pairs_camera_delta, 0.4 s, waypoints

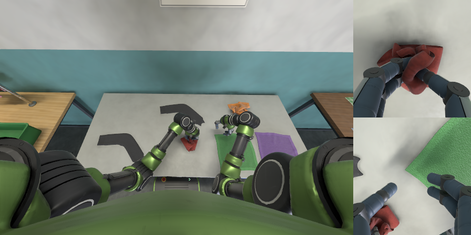R 307 85 804, 0 50 87, 77 56 -32, 45, tips 0 -32 146, 12 31 146, -12 31 147. L 96 146 829, -1 50 87, 95 28 -16, 0, tips 0 10 143, 12 -4 146, -12 -5 146. Base. Head 0 60. Camera 1651, 0 -50 -87

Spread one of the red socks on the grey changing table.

R: position x=+0 y=+0 z=+0 grip=+1 thumb thumb_x=+0 thumb_y=+0 thumb_z=+0 index index_x=+0 index_y=+0 index_z=+0 middle middle_x=+0 middle_y=+0 middle_z=+0 | L: position x=-2 y=-1 z=+4 rotation rx=-0.1 ry=-0.2 rz=-0.4 thumb thumb_x=+0 thumb_y=-17 thumb_z=-10 index index_x=+0 index_y=+11 index_z=-8 middle middle_x=+0 middle_y=+13 middle_z=-9 | base forward=+0 left=+0 turn_left=+0.0
